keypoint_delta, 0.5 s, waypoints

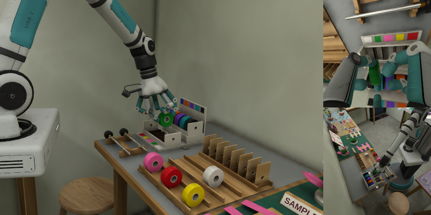R 8 349 1068, 28 96 -7, 51 -9 86, 48, tips 0 -17 143, 25 -8 109, 16 22 109, -29 42 148, -26 -9 108. Base. Camera 448, 1 28 96, 100 -4 0

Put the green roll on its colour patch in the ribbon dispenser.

R500517502510497510494500485t500503498i500500500m500499500r503494499l500500500 B500500500
